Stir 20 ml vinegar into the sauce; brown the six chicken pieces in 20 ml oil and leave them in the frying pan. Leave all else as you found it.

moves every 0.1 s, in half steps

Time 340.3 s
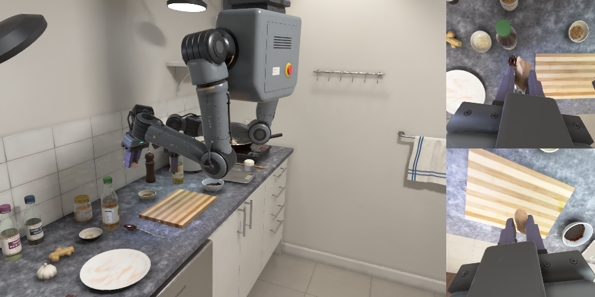C516 R452633623497600505492495600020e544586619 L416610575469593522558500581023e501586519

B521431485
B521430485
B521429484
B521429484
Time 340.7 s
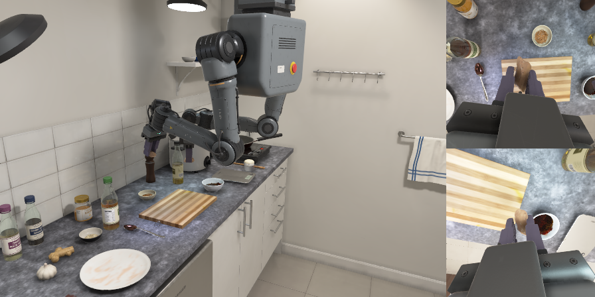C516 R463633653497600505496495600020e557586650 L425610606470593523562500579023e509586551

B521429484
B521429485
L500500500 B519429485
B518429485
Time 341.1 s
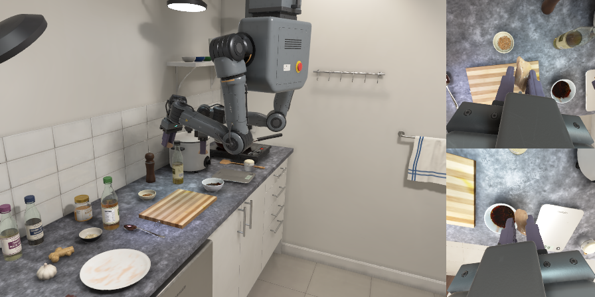C516 R480633692497600506502495600020e571586680 L440610647472593525566500575023e519586584

B517430485
B518432485
B519433485
B519435486
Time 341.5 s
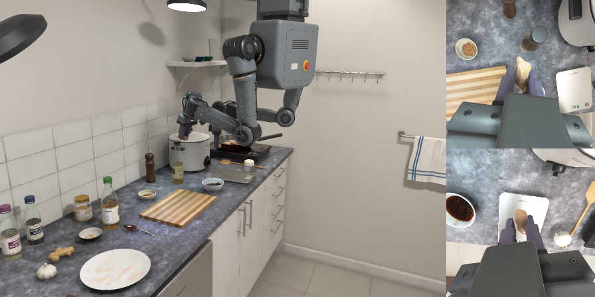C516 R495633720497600505506495600020e588586707 L453610677473593526569500572023e531586614

B519437487
B518438487
B518441487
B517444487
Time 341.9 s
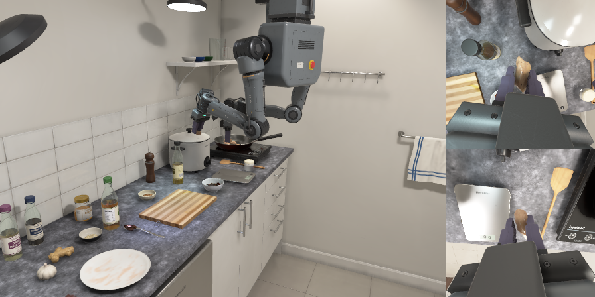C516 R513633753498600506511495599020e603586732 L469610712474593527572500569023e542586641

B516446488
B515448489
B515451489
B514454490
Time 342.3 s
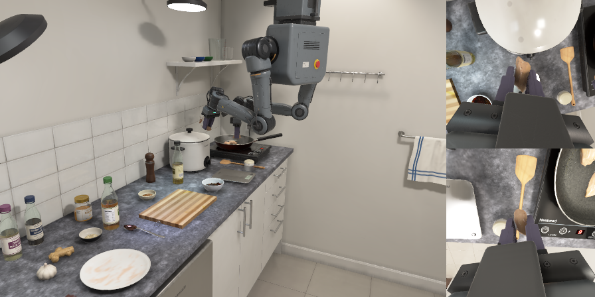C516 R525633774498600506514495599020e616586753 L480610734475593528574500567023e553586664

B513458491
B512461492
B511464492
B510468493
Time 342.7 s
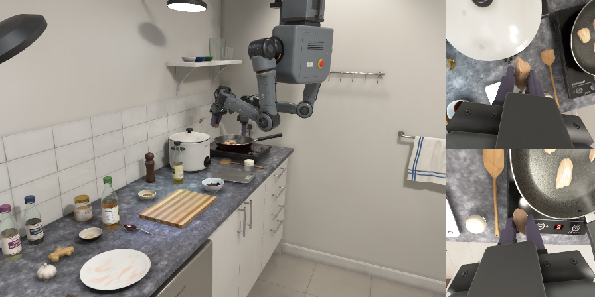C516 R538633794498600506517495598020e627586768 L492610756476593529576500565023e561586681

B509471494
B507475494
B506479495
B505483496
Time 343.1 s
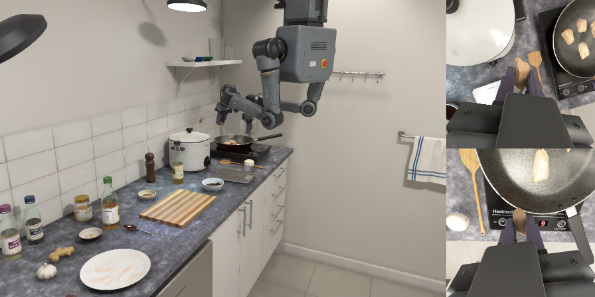C516 R546633806498600506518495598020e634586778 L499610768476593529578500563023e567586692

B503491497
B500498498
hold
hold
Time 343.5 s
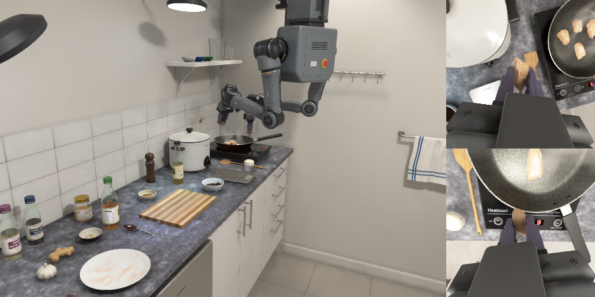C516 R548633808498600506519495598020e636586780 L501610770476593529578500563023e568586694

hold
hold
hold
R494508519498504499500
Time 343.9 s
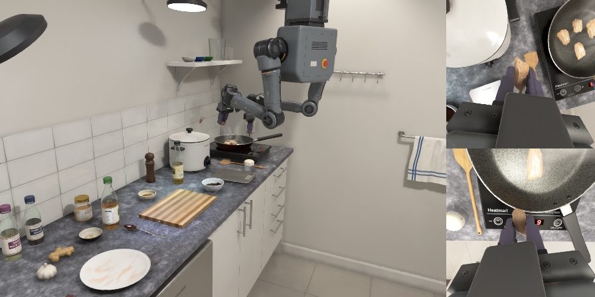C516 R548633808498600506519495598020e636586780 L501610770476593529578500563023e568586694

R485518542498510499500
R476526562497516501500
R472534574496518500500
R468538581496518500500
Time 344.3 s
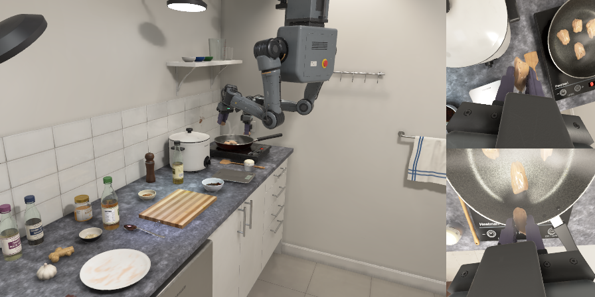C516 R544638818499600504528497596020e627583784 L501610770476593529578500563023e568586694

R469538579496518500500
R475542569496518500500
R477546556497514501500
R488550534500508500500
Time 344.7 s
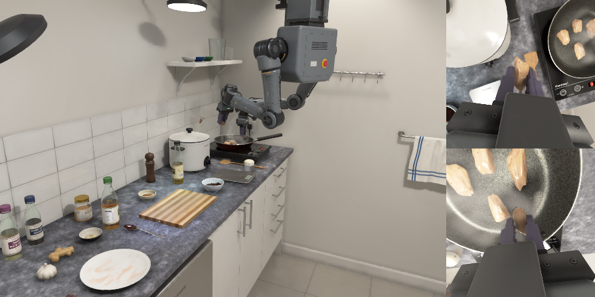C516 R538648836500600500541500591020e615578792 L501610770476593529578500563023e568586694

R495550513
R499548502
R499540502
R501522503
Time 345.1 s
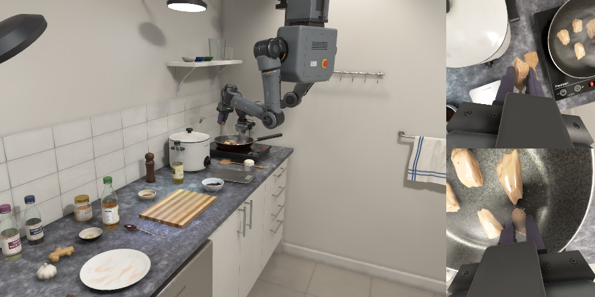C516 R537659837500600500542500591020e611575795 L501610770476593529578500563023e568586694

hold
hold
hold
hold
